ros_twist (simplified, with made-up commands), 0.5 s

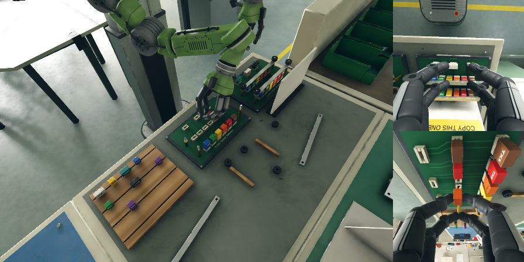R 490 -178 944, -1 -54 -84, 100 -1 0, 10, tips 18 -13 146, 18 12 146, -18 7 144, -18 -6 144. L 408 151 1013, 0 0 -100, 0 100 0, 32, tips 18 24 147, 18 -24 147, -18 -24 147, -18 24 147. Base. Camera 799 -498 1492, -43 37 -82, 72 69 -7

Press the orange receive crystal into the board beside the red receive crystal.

right_twist: {linear: {x: 0.001, y: 0.002, z: -0.021}, angular: {x: 0.00, y: 0.00, z: 0.00}}
right_gripper: {position: 0.000}
right_thumb: {thumb_x: 0.000, thumb_y: -0.006, thumb_z: 0.004}
right_index: {index_x: -0.002, index_y: 0.010, index_z: 0.006}
right_middle: {middle_x: 0.000, middle_y: 0.011, middle_z: 0.005}
right_ring: {ring_x: 0.000, ring_y: -0.010, ring_z: 0.005}
left_twist: {linear: {x: 0.000, y: -0.001, z: 0.000}, angular: {x: 0.00, y: 0.00, z: 0.00}}
left_gripper: {position: 0.031}
left_thumb: {thumb_x: 0.000, thumb_y: 0.000, thumb_z: 0.000}
left_index: {index_x: 0.000, index_y: 0.000, index_z: 0.000}
left_middle: {middle_x: 0.000, middle_y: 0.000, middle_z: 0.000}
left_ring: {ring_x: 0.000, ring_y: 0.000, ring_z: 0.000}
cmd_vel: {linear: {x: 0.000, y: 0.000}, angular: {z: 0.000}}
